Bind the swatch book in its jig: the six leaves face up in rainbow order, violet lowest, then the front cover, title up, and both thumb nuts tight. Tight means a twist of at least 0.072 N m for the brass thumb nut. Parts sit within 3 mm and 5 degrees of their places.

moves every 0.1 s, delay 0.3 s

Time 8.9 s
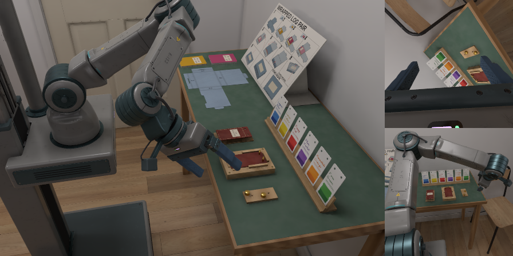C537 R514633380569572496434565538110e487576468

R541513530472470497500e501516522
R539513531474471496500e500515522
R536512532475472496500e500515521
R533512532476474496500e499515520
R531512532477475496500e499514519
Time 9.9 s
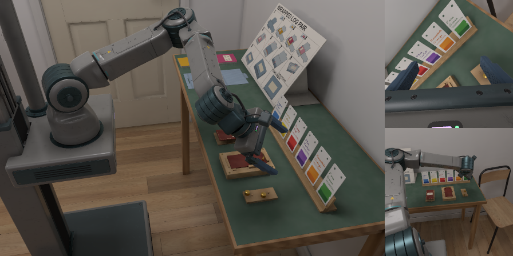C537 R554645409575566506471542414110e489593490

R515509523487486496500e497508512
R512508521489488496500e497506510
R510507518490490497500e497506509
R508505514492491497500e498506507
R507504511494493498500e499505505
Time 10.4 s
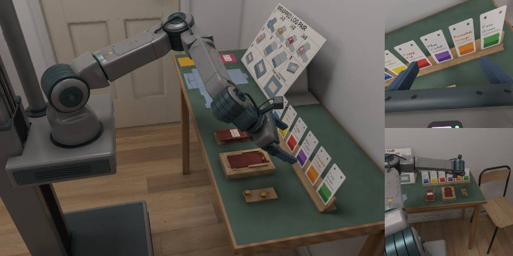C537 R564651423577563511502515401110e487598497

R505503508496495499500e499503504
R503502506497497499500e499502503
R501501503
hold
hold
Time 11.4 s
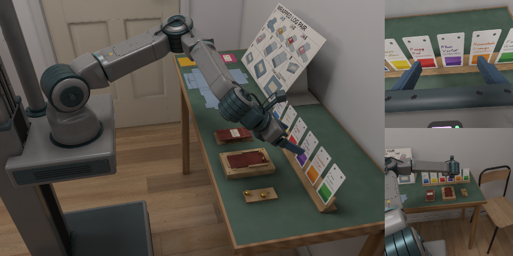C537 R569655431577562514518500402084e486601501

R511514499500501501500
R510511501500500501500
R510509501
R509508501
R508508501
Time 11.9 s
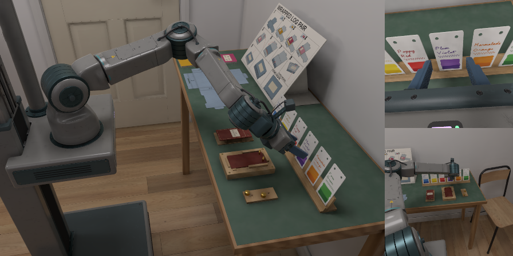C537 R575662430575564513517500402060e489606498

R506505501
R504502501
hold
R500500500
R500500500500500500489
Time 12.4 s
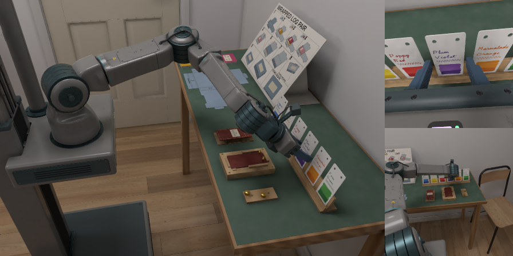C537 R579665431575565513518500402060e490608497

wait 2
R500500500
R500499500500500500495
R502494500
R502487500500500501500
R496485499499500507500
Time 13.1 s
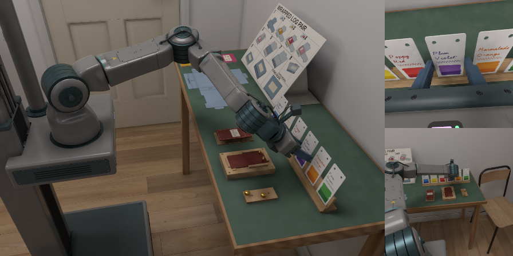C537 R579665431575565513518500402053e490608497

R488487498497500513500e498490500
R482491497496500517500
R479495497496500518500
R478497496497500519500
R478499497497500519500
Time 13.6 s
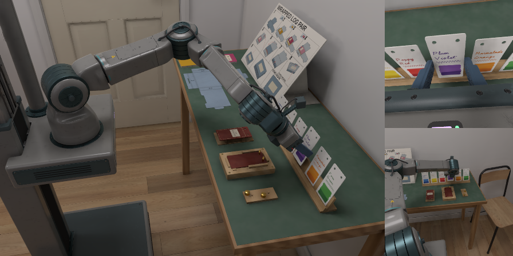C537 R578661431571569513518500402053e490605496

R478501498496500519500
R477502500496500519500
R477503501496500519500e502506499
R477504501497500519500e503508498
R478505502497500519500e503509498
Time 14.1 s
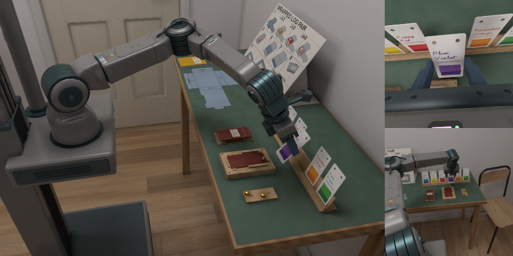C537 R566659429542590507518500402053e489602496

R477504502497500518500
R477504502496500518500
R477503502496500519500
R478504502497500519500
R478504502497500519500
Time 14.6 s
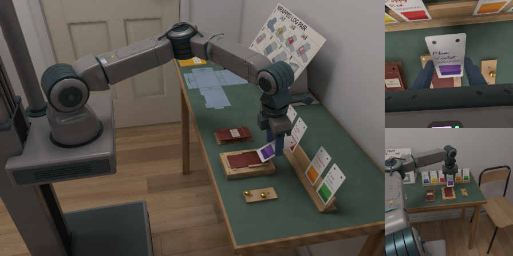C537 R555661430510599502518500402053e490605495

R477503502497500519500
R478502502497500518500e501499496
R481502501497500516500e500494496
R485500501498499512500e500491496
R491500501498500508500
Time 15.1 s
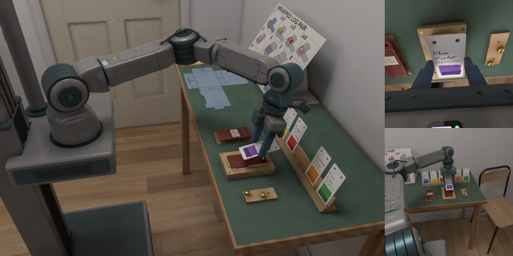C537 R543662431477597496518500402053e492609494

R496500501499500504500
hold
R499500500
hold
hold
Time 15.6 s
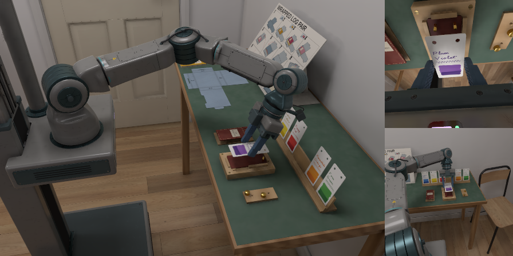C537 R536663432459591492518500402053e492607492

R500505500
R500511500
R500515501
R500515501500501499500
R500513501
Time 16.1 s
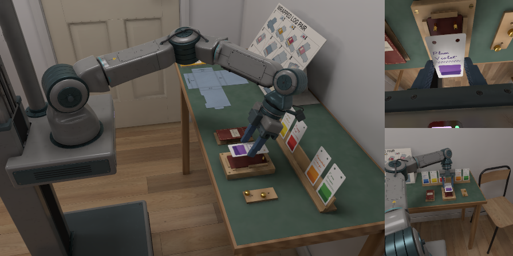C537 R536663432459591492518500402053e492608493

R501510500
R501508500
R500506500500500500510
R500504500500500500507
hold
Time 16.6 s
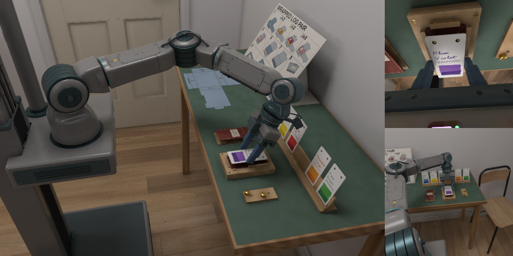C537 R536670432460591493517500402053e492611493

hold
R500500499
R502495500501500497500
R504488501501500492500
R507482506502500486500
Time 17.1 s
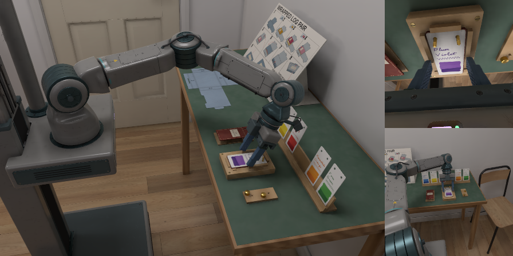C537 R536672433460591493517500402060e492611493

R510482511503500483500
R513487518504500481500e485482521
R515493525504500481500
R516498530503499481500
R516499530503500481500
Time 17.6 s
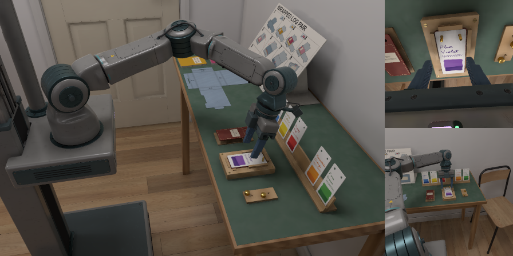C537 R539666435476597496517500402060e489604497

R516499529504500480500
R516498530504500480500
R516497530504500480500e480495523
R516498531504500481500
R516498530504500481500
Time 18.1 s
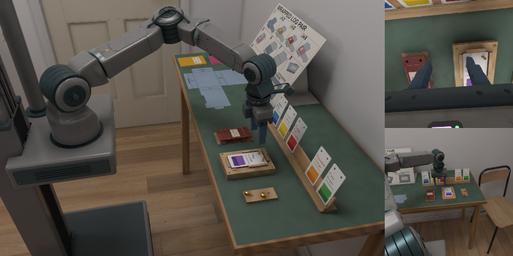C537 R548664450514599502518500402060e479597510

R515497530504500480500
R515496530504500480500
R515496530504499481500e481505519
R515497530504499481500
R515497529503500481500
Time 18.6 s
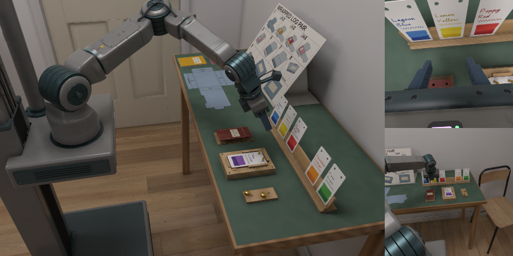C537 R555663464543590508518500402060e469595521

R512496525503500484500
R508497518502500488500
R505498510502500493500
R502499505501500496500
R501500501
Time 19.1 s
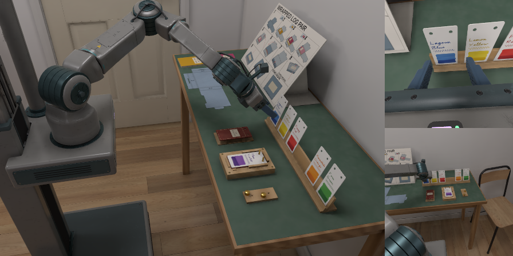C537 R563661479570571513518500402060e460598530

hold
hold
R504502500
R508506501499501501500
R512510501
R512511502
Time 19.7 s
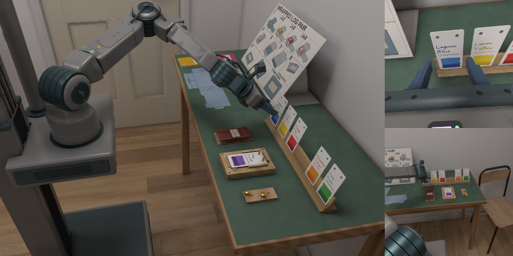C537 R564661481575565514518500402060e458600532

R509508501
R505504501
hold
hold
R500500500500500500489
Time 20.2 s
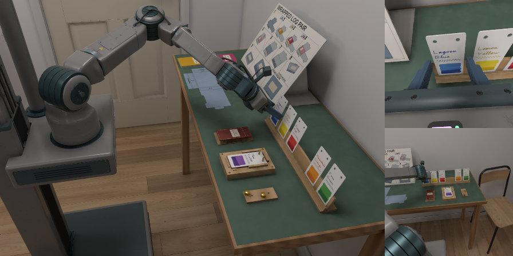C537 R569665482574566513517499402060e461603530

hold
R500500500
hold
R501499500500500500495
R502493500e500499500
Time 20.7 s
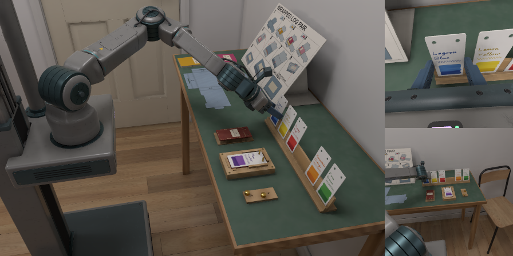C537 R570666482574566513517499402053e461604530

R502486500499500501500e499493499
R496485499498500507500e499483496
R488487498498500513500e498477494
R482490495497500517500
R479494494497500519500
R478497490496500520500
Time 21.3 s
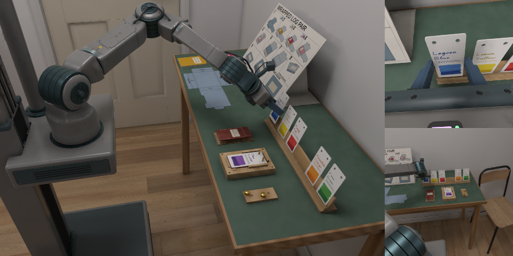C537 R569661482570571511517499402054e461600530

R479499486496500520500
R481501480496500519500
R482504475497500519500
R483505469497500519500
R484506466496500519500
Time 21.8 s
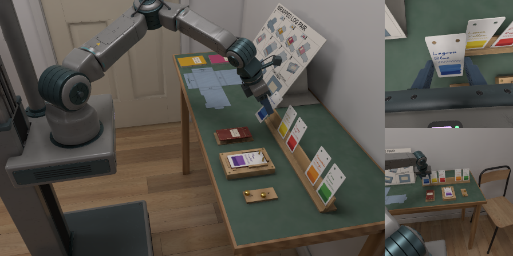C537 R558658477543590507518499402053e462591525

R484507464496500519500e525510478
R483507464497500520500e526512476
R484506464497501519500e525512475
R484505464496500519500
R484505465496500519500
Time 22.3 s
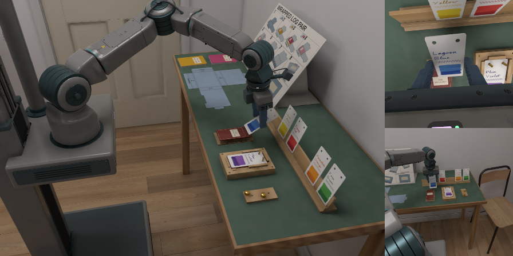C537 R549661461510599501518499402053e473592515

R484505465497500519500
R484505465497500519500
R485504467497500518500
R488503474497500514500
R491502481498500510500
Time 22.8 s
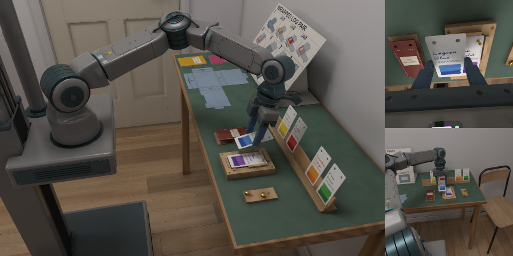C537 R542664445479598496518500402053e485599502

R495501489499500506500
R498500495
hold
hold
R500500500
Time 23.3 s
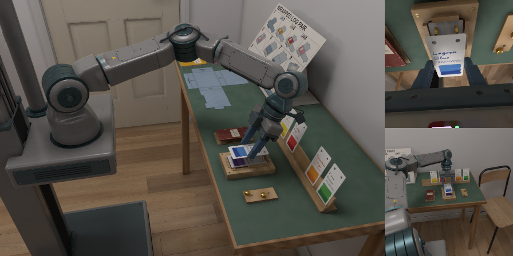C537 R536665432457590493518500402053e492604491

hold
R500501500
R500506500
R499511500
R499513500e501511503
R500512500e501510502
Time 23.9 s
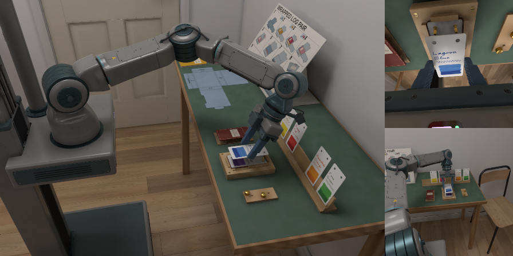C537 R536665432458590493518500402053e492604491

R500511500
R500508500500500500510
R500504500500500500507
hold
hold
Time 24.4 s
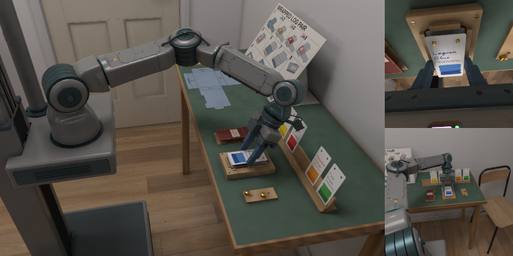C537 R536671432458590493518500402053e492608492

R500500500500500499500
R501495500500500496500
R503489500501500493500
R508483498502500488500
R512482494503500484500
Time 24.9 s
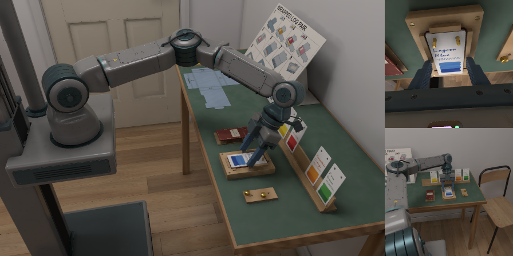C537 R536672432458591493518500402060e493609492

R517487489504500482500
R520493484504500482500
R523498481504500482500
R524499480503500481500e502491489
R524499479503500481500e502493488
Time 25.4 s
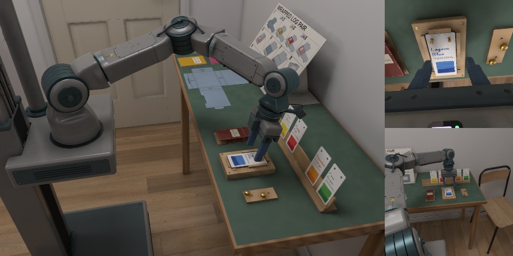C537 R541665430479598496518500402060e490599493

R524499479503500481500e502491486
R523498480504500481500e502491485
R523498480504500481500
R524497479503500481500
R524498479503500481500
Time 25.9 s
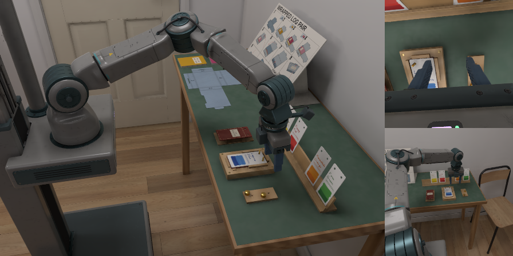C537 R554665419515599503518500402060e491594486

R523497479503500481500
R523497479503500481500
R523496480504499481500
R522497480504499481500
R522496479503500481500e505504476
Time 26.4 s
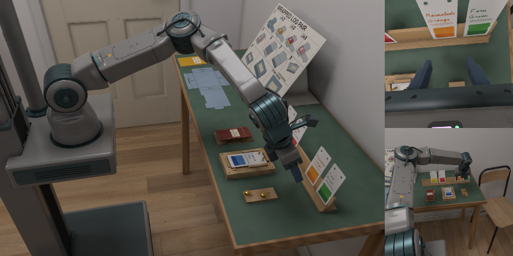C537 R566663408546588509518500402060e493591476

R521496480503500482500e505508478
R517497485503500485500
R512498489502500489500
R507497494501500493500
R503498496
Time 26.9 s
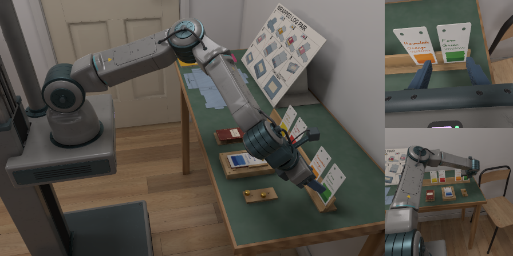C537 R577662399570570513518500402060e495591464

hold
hold
R500501501
hold
hold
hold
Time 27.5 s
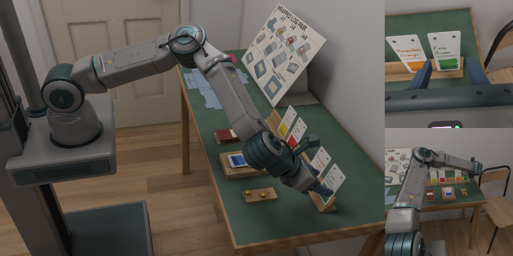C537 R580661395577562514518500402060e496593459

R503503501
R507506503
R511510504500501501500
R512511504
R510509503
R505504501
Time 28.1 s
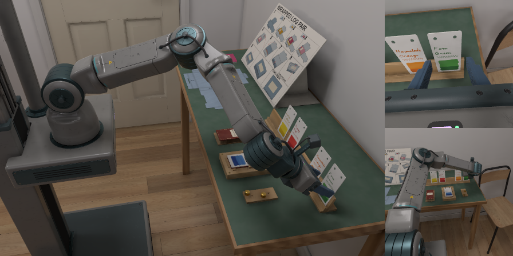C537 R582662396577562514518500402060e496594459

R501501500
R500500500
R500500500500500500489
hold
hold
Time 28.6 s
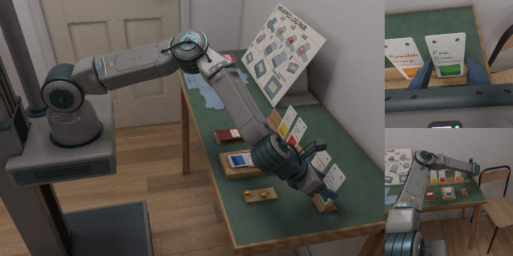C537 R585666397577563514517500402060e497597459

hold
R501496500
R503489501500500500494
R499485500499500504500
R491486499498500511500
R484489498497500516500
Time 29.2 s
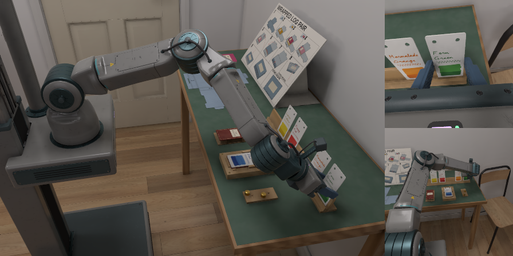C537 R586666397577563514517500402053e497597459

R480493497497500518500
R478497499496500519500
R476499502496500519500
R475501508496500519500
R475502514497500519500
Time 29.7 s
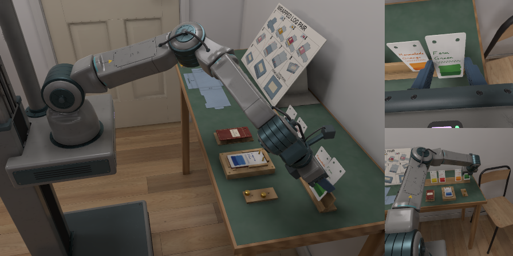C537 R582660396566574512518500402053e496593461

R474504520497500520500e500506520
R473506525496500520500e499507525
R472507528496500520500e498508527
R472506528497500519500e498508524
R471506528497500519500
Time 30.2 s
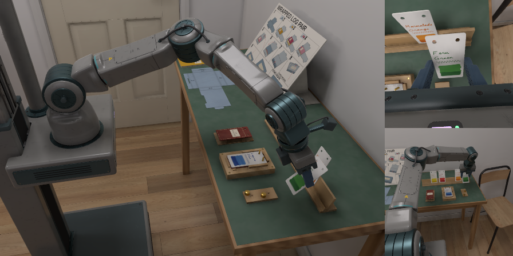C537 R569659400538592507517500402053e495593468

R471507528497500520500
R472506529497500520500
R472506528497500520500
R472505528497499519500
R473505528497499519500
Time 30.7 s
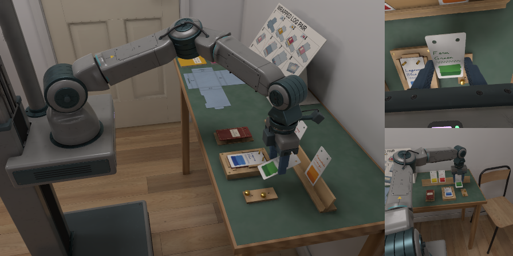C537 R553663415501600500517500402053e494597481

R476504525497500517500
R482503519498500513500e499514512
R489501511499500508500e498508508
R494501505500500504500e500505503
Re500502501
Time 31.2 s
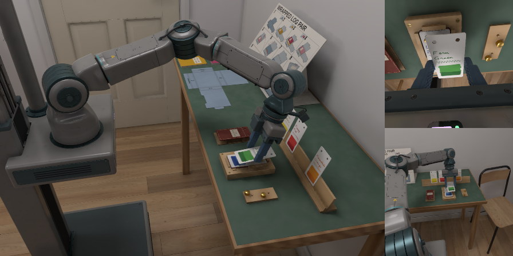C537 R539665429469595494518500402053e492602491

R499501501
hold
hold
hold
R500505500
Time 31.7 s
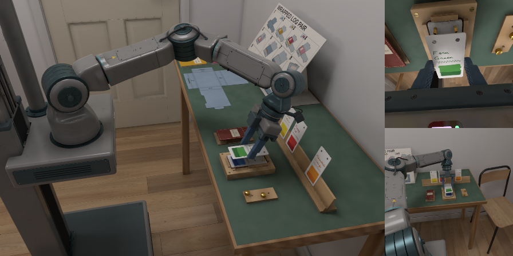C537 R536665432461592493518500402053e491605493

R500511500
R500514500
R500512500
R500510500
R500508500500500500510
R500505500500500500507
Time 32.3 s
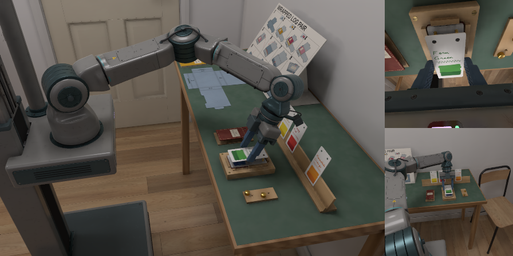C537 R536669432461592493518500402053e492606493

hold
hold
R500499499
R502495500500500496500
R504489501501500492500
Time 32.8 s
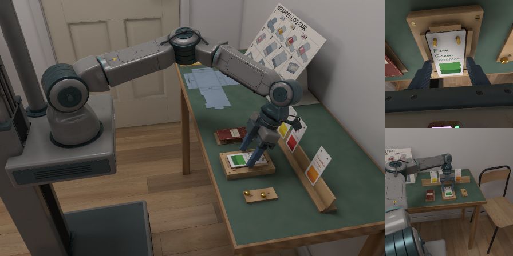C537 R536672433461592493518500402060e492608493

R507483504502500487500
R510482507503500484500
R514486512504500482500
R516492516504500481500
R518497518504500481500
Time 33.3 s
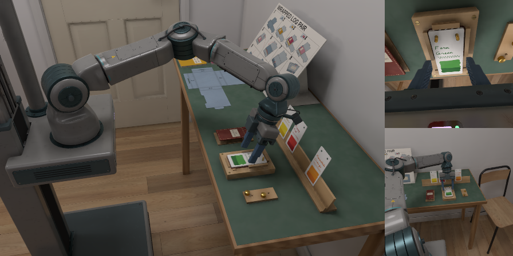C537 R538668433471596494518500402060e490603495

R518499519504500481500e486490517
R518499520504500481500
R518499520503500481500
R518498520503500481500
R518498520504500481500
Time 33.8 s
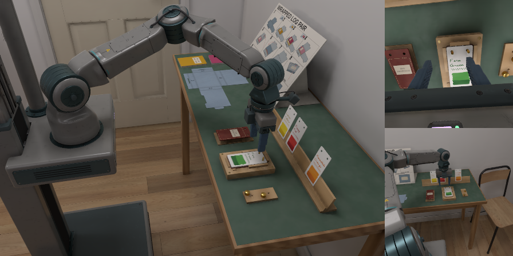C537 R546664441504600501518500402060e483594503

R518497519504500481500e487493513
R518497519504500481500e488496513
R518497520504500481500e489497512
R518497519504500481500e490498511
R517496519503500481500e491501511
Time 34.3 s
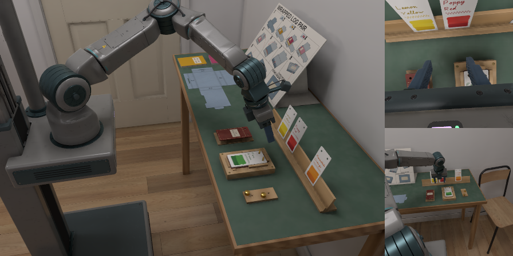C537 R555664451537593507518500402060e476589510

R516496519503500481500e491504512
R514496516503500483500e494507510
R510497512503500487500e497509508
R507498507502500492500
R503499504
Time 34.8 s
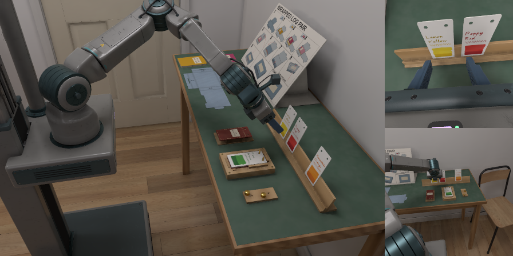C537 R564662460563577511518500402060e471589516

hold
hold
hold
R504503500
R507506501499500500500
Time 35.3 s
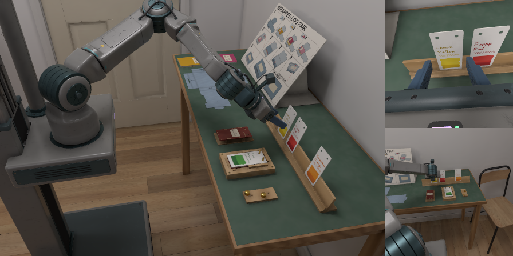C537 R567661464574565514518500402060e470592519

R511510501
R512511502499500501500
R510508502
R505504501
hold
hold
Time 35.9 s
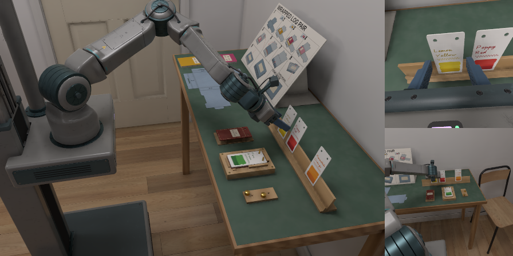C537 R571665465574566513518499402060e472595518

R500500500500501500489
hold
hold
hold
R500498500
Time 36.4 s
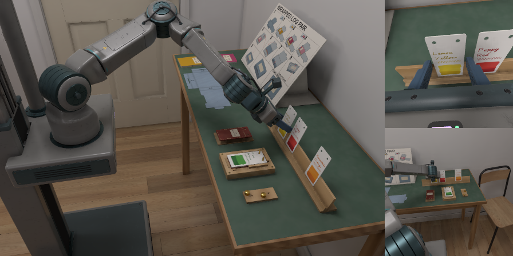C537 R573666465574566512517499402059e472595517

R502493500500500500494
R502487500500500501500
R496485499499499507500
R488486498498499513500
R482491496497500517500
R479495494496500518500
